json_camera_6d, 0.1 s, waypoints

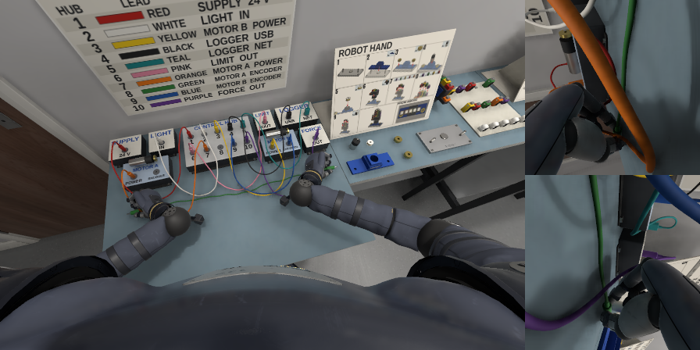R 228 -24 747, 79 6 61, -25 -88 41, 1, tips 14 35 124, 16 58 126, 6 44 72, -10 40 63, -21 39 57. L -394 113 677, -80 43 42, 27 88 -40, 0, tips 14 -36 125, 16 -58 127, 6 -44 72, -10 -40 63, -21 -40 58. Base. Head 0 63. Camera 666, 0 -45 -89
{"right": {"position": [0.228, -0.024, 0.747], "rotation": [-0.562, 0.474, 0.677, -0.249, -0.878, 0.408], "gripper": 0.001, "thumb": [0.014, 0.035, 0.124], "index": [0.016, 0.058, 0.126], "middle": [0.006, 0.044, 0.072], "ring": [-0.010, 0.040, 0.063], "little": [-0.021, 0.039, 0.057]}, "left": {"position": [-0.394, 0.113, 0.677], "rotation": [0.544, 0.209, 0.813, 0.265, 0.876, -0.403], "gripper": 0.000, "thumb": [0.014, -0.036, 0.125], "index": [0.016, -0.058, 0.127], "middle": [0.006, -0.044, 0.072], "ring": [-0.010, -0.040, 0.063], "little": [-0.021, -0.040, 0.058]}, "base": [0.000, 0.000, 0.000], "head": [0.000, 1.101]}

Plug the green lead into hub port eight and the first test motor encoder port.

{"right": {"position": [0.228, -0.023, 0.748], "rotation": [-0.573, 0.470, 0.672, -0.242, -0.880, 0.410], "gripper": 0.000, "thumb": [0.016, 0.047, 0.120], "index": [0.019, 0.043, 0.121], "middle": [0.006, 0.044, 0.070], "ring": [-0.010, 0.040, 0.061], "little": [-0.020, 0.039, 0.056]}, "left": {"position": [-0.394, 0.115, 0.678], "rotation": [0.547, 0.213, 0.810, 0.266, 0.873, -0.409], "gripper": 0.000, "thumb": [0.015, -0.041, 0.123], "index": [0.017, -0.052, 0.124], "middle": [0.006, -0.044, 0.072], "ring": [-0.010, -0.040, 0.064], "little": [-0.020, -0.040, 0.058]}, "base": [0.000, 0.000, 0.000], "head": [0.000, 1.100]}
